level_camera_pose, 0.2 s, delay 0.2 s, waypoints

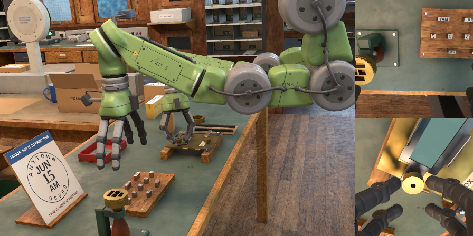R -27 470 1255, 5 97 -22, 98 -1 19, 27, tips 18 -22 146, 18 22 146, -18 22 147, -18 -22 146. L -150 350 877, 0 100 0, 33 0 94, 126, tips 18 74 147, 18 -74 147, -18 -74 147, -18 74 147. Base. Camera 535, -2 30 95, 100 7 0
R493617564505597478598499519027t500500500i500500500m500500500r500500500 L463588469500600500533500594126t500500500i500500500m500500500r500500500 B500500500

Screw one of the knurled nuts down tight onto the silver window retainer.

R496617566521597491539500592027t500501500 B501500500
